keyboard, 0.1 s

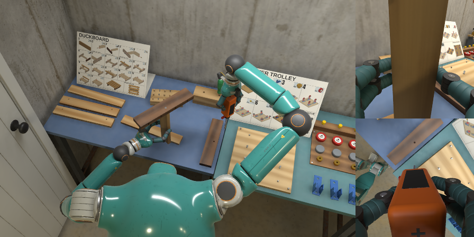R 202 1118 876, 1 100 -2, 81 1 59, 35, tips 0 -25 144, 12 27 147, -12 28 146. L -72 1295 892, 78 2 62, 62 -2 -78, 49, tips 0 33 145, 12 -33 146, -12 -33 146. Base. Camera 1483, -1 81 59, 100 1 0

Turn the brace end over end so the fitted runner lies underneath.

R> x15 L> x15 B -20 1 -1.7
